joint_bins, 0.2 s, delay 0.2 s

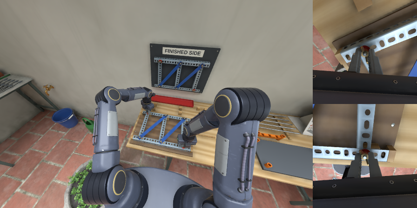R joints -32 47 -22 122 -12 19 19, 364 -113 871, 0 0 -100, 14 -99 0, 14. L joints 12 64 20 65 -45 60 -7, 608 204 869, 0 0 -100, -50 -86 0, 14. Torso joints 579. Base. Camera 52 16 1593, 67 14 -73, 20 -98 0

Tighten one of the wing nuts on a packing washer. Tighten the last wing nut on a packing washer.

118 133 114 128 168 128 181 2 134 130 140 129 117 131 42 1 128 128 128 128
